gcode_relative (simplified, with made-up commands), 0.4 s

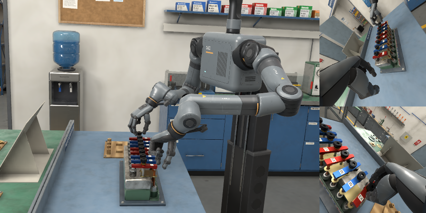R 414 -168 180, -1 -1 -100, 100 -5 -1, 26, tips 17 26 124, 25 68 125, 6 68 125, -13 41 63. L 538 300 217, 17 4 -98, -25 97 0, 13, tips 16 -26 123, 25 -67 125, 6 -43 74, -13 -40 67. Base. Camera 1128 1417 719, -44 -87 -23, -89 44 5

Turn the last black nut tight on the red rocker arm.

T1 G91 G1 X-0.4 Y-0.9 Z0.4 A-0.1 B0.2 C42.1 S25.3
T1 M100 (ring) 0.0 -0.2 1.5
T2 G91 G1 X0.0 Y0.0 Z0.0 A0.0 B0.0 C0.0 S12.9
